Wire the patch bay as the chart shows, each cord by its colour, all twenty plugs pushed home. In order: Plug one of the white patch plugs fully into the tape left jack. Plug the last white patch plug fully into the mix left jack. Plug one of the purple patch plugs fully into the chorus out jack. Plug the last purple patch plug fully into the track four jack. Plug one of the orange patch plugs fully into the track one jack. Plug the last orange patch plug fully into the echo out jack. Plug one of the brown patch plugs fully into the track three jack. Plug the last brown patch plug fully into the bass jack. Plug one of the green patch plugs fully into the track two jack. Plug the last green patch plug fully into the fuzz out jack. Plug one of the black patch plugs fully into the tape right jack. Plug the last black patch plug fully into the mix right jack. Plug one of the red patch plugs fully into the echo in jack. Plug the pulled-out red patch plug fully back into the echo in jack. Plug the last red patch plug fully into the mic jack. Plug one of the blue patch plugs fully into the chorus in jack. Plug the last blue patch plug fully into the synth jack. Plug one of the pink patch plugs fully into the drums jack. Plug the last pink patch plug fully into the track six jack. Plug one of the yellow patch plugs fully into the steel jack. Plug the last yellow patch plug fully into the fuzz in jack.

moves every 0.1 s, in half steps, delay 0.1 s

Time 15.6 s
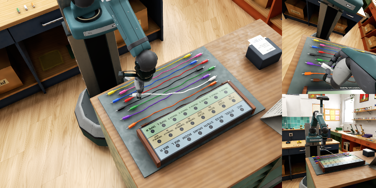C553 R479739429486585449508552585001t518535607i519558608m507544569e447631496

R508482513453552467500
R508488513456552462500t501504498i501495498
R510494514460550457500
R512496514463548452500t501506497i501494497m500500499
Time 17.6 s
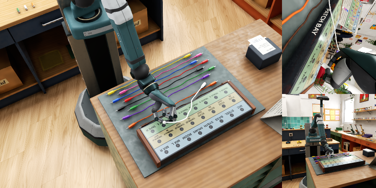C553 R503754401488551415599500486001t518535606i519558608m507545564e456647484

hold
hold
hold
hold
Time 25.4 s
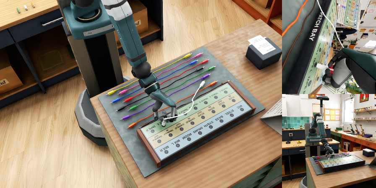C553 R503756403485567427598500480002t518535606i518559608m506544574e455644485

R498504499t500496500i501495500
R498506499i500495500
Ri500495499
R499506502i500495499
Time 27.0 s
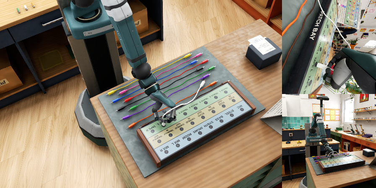C553 R503756403485567427598500479000t518537605i519551607m506545567e456645485

R497514505i505479483m500500497
R498518503
R496520502
R496522502
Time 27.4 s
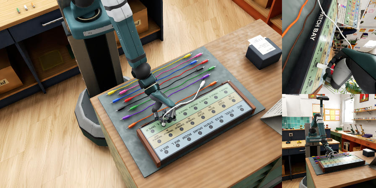C553 R503757403485566427598500480000t518537605i519551607m506545564e456645484

R497518500
R496518502
R496520502
hold
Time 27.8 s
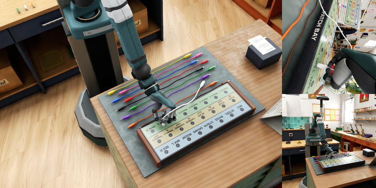C553 R503758403485566427598500479000t518537605i519551607m506545563e456646484

R498512503
R499500504
R499498504
R499498502500500500500
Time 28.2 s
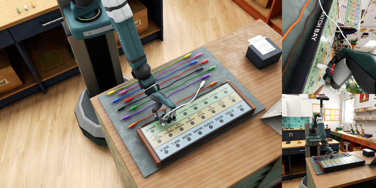C553 R503758403485567427598500480000t518537606i519551608m506545563e456645485

R499498502
hold
Rt503522485m500500499
Rt502518489i504484487m500500501
Rt501505496i501499495m500499505
Rt500494501i499512500m500499509
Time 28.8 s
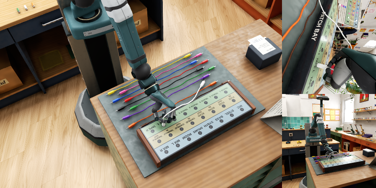C553 R503758403485567427598500479000t518537606i519551608m506545564e456645485

Rt499492501i498515500m500499505
Rt499490502i498515501m500500503
Rt500494501i499506501m500500504
Rt500498500m500500507
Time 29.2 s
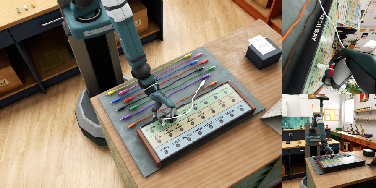C553 R503757404485567427598500480013t517527607i517568607m506543571e456645485

Rm500501507
R500498500i500499500
hold
R500498500
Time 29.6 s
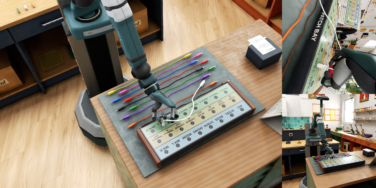C553 R503757404485567427598500480013t517527606i517567608m506544577e456645485

R500496503
R502484511500498500500
R505472521m499500500
R505454528500496500500m500500499
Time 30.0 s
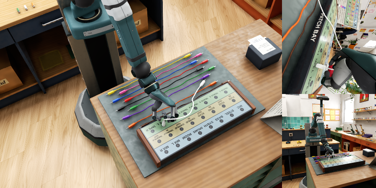C553 R503755405485567427598500480013t517527606i517566608m506544578e455642487

R505438531m500500498
R491440540503498500500m500500498
R472456554m500500498
R453462570503502500500m500499498
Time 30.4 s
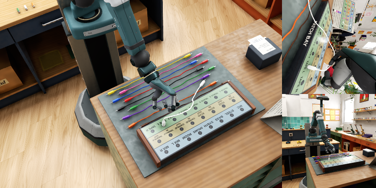C553 R502744413487567427598500482013t517528606i517566608m506544576e450632496

R444460586505502496500
R472460598515506489500
R514466601531510480500
R565480588546516473500
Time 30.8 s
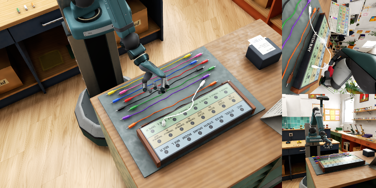C553 R496736432489573433598495479012t517528606i517566608m506543574e443621510

R604494571552520471500
R626504557554522472500
R634510553553526476500
R635518551554528479500
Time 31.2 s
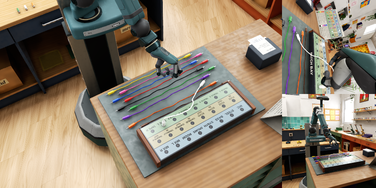C553 R516735447498594465592487462012t517528606i517566608m506543574e449622513

R634530553552532483500
R620556548548532485500
R603582541540530489500
R566598527527522492500
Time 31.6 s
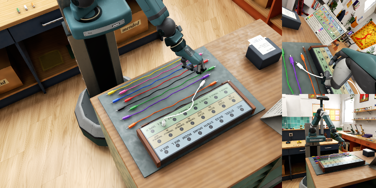C553 R542744458505600499579495439012t517528606i517566608m506543574e465633509

R530602514515514496500
R507586505
R502564501502504497500
R502536501
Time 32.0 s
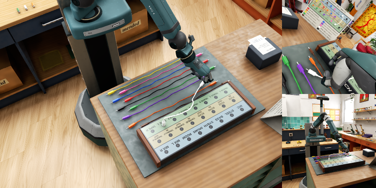C553 R548764461508599509573500432012t517528606i517566608m506543574e474644504

R499514502
hold
R500500500
R502502501
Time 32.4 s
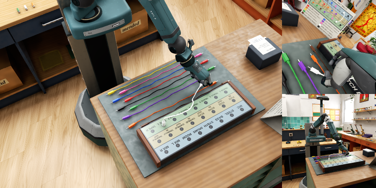C553 R548766461508599509573500432012t517528606i517566608m506543574e475645504

R506520512500496500500
R512542528500494500500
R513552526500494500500
R508548513
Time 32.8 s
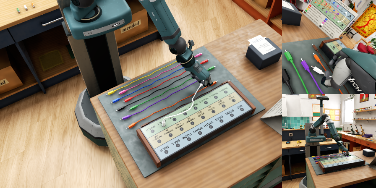C553 R550773465508599509575500434012t517528606i517566608m506543574e479650503

R502536504
R500526503
R500516503
R500508500
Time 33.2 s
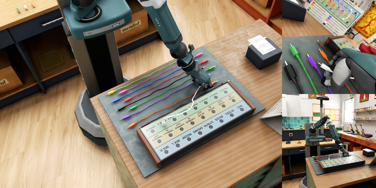C553 R550779465508599509575500434012t517528606i517566607m506543574e481654502

hold
R499506502
hold
R499504502
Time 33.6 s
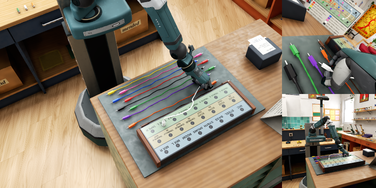C553 R551779465509599509575499434012t517528606i518566607m506543574e481654502

Rt500504500i500497501
Rt500505500i500496501
R499506502i500496501
Ri500500501
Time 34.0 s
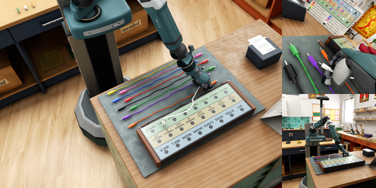C553 R551779465509599509575499434008t517531606i518564608m506543574e481654502

Rt500502500i500501500
hold
Rt500498500i500498500
Rt501500499i501495499m500500499
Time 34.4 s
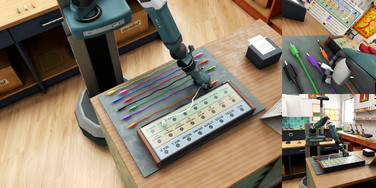C553 R551779465509599509575499434006t517533606i518565607m506543574e481654502

Rt501505497i501492497m500500497
Rt500499500i500501500m500500501
Rt500503501
Rt500499500i500500501m500501502
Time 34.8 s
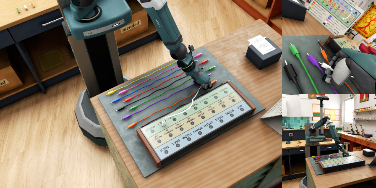C553 R551779465508599509575499434003t518534605i518561605m506543573e481654502

Rt500502499i500497501m500501498
Rt500499500i500500502m500501500
Rt500503501i500497502m500500501
Rt500502500i500499501m500500501
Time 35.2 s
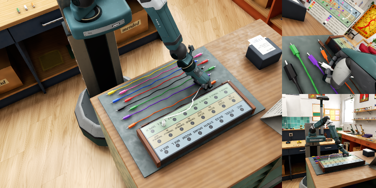C553 R551779465509599509575499434003t518534606i518561606m506544573e481654502

Rt500502499i500498500m500500498
R497502500t500502498m500500497
R497494500m500500497
R499482502t500502499m500500498
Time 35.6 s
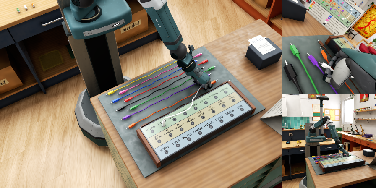C553 R550779465508599509575500434001t518536605i518560607m506544571e481654503

R500472500t500502499i500498499
R500478500t500503499i500497499m500500498
R500488500
R500498500t501504498i501496498m500500498
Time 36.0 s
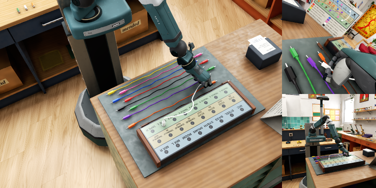C553 R550775465508599509575500434000t518536605i518560607m506544569e479651503

Rt501505498i501495498m500500498
R500498500m500500498
R500474500497496500500t500506497i501494497m500500498
R500444500493492503500t500507497i501493497
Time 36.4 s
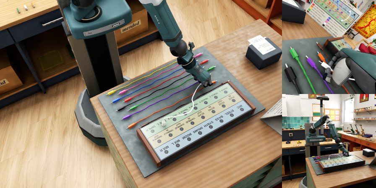C553 R550774466508599509576500434000t518537605i518560607m506544567e479649504

R499412502490486503500m500500498
R496392502488484504500t500508496i501492496
R480382493479478505500
R457384482470470508500t501509495i502491495m500501499
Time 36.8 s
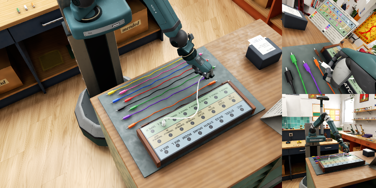C553 R549752465505600499583495445000t518537606i518560608m506544565e469636510

R427406468460466511500
R402434458455466515500
R387460449453468518500t501510495i502490495m500500499
R379478446452472520500
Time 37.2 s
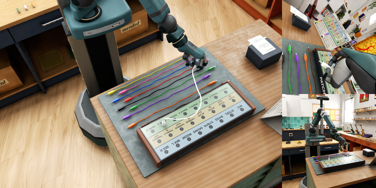C553 R530736456500595469595490470000t518537606i519559608m506545564e454624514

R374490443451474521500
R375496438451478524500
R382500429452480530500
R390502417453484533500
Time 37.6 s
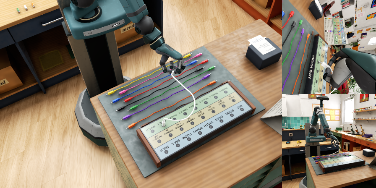C553 R508734445494580441599497486000t519537606i519559608m506545563e444620514

R419506396456486530500
R456512378462488529500
R502516369473492520500
R540518371485496511500
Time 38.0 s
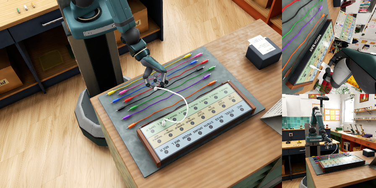C553 R495734423487558419599516495000t519537606i519559608m506545563e446625503

R564518379491496506500
R572520384495496504500
R574528388496498502500
R571538389496498502500
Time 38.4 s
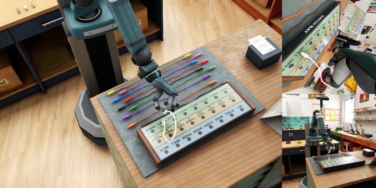C553 R510739394486552416598520496000t519537606i519559608m507545563e454640489

R556552407
R534566431497500500500
R516564457498502499500
R504554473
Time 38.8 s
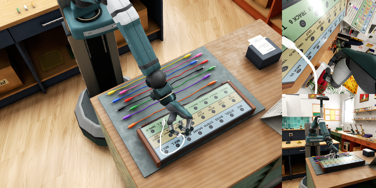C553 R517749379485551415598522496000t519537606i519559608m506545563e460657478

R502532487
R501514496
hold
hold
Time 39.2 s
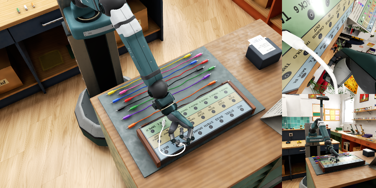C553 R517755377485550415598521495000t519537606i519559608m506545563e461661477

hold
hold
R499506502
R498512503
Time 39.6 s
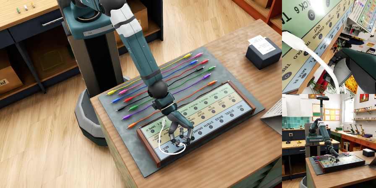C553 R517755377485550415598521495000t519537606i519559608m506545563e461662477

R496514502
R498510503498500499500
R499508502
R499506502
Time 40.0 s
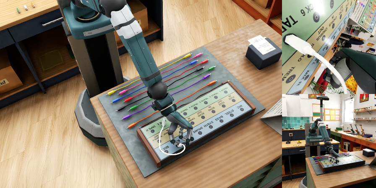C553 R517757377485550415598521495000t518537606i519559608m507545563e461663476

hold
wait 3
R500502500
R499502502502502497500
R498504503509508491500
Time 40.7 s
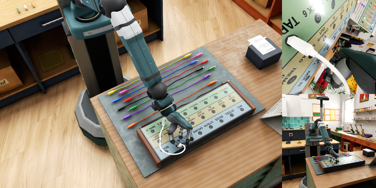C553 R517758378485550415598520495000t518537606i519559608m506545563e461663476

R497504505512512486500
R496504509513512485500
R495504511512512484500
R495506511512512484500
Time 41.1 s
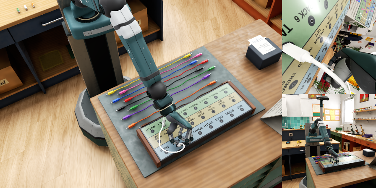C553 R516758379484559421599510487000t517537606i519560608m506545563e461661476

R496506512512512484500
R497508515512512484500
R496510512509510487500
R499510509
